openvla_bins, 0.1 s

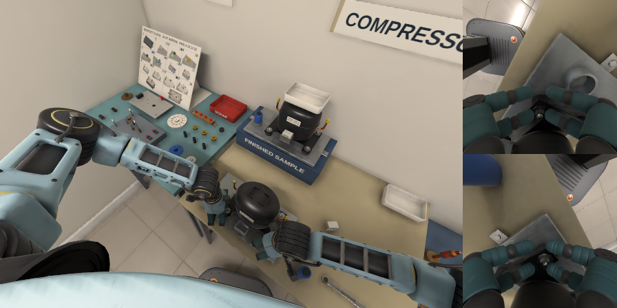R 127 295 609, -5 47 88, -95 24 -19, 15, tips 19 -15 109, 19 15 109, -19 17 109, -19 -15 109. L -37 207 676, 15 60 79, 7 -80 59, 14, tips 19 15 109, 19 -15 109, -19 -15 109, -19 15 109. Base. Camera 1493, 0 -60 -80

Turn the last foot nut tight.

128 134 124 128 128 128 34 128 128 128 128 128 128 128 127 128 128 128 128 128 128 128 128 128 128 32 128 128 128 128 128 128 128 128 128 128 128 128 128 128 128
